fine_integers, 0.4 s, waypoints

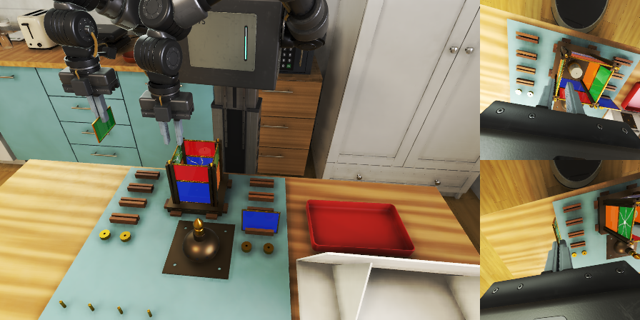R 459 -233 246, 0 0 -100, -9 100 0, 2. L 463 -48 205, -1 0 -100, -9 100 0, 22. Base. Camera 1005 224 610, -77 -14 -63, -19 98 1
45899,-23301,24593,-1415,31375,10,178,46318,-4769,20531,1489,-31322,7,2190,0,0,0

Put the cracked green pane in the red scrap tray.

45890,-23233,24597,-1380,31378,-4,44,46284,-4727,20149,1536,-31324,30,2191,0,1,4
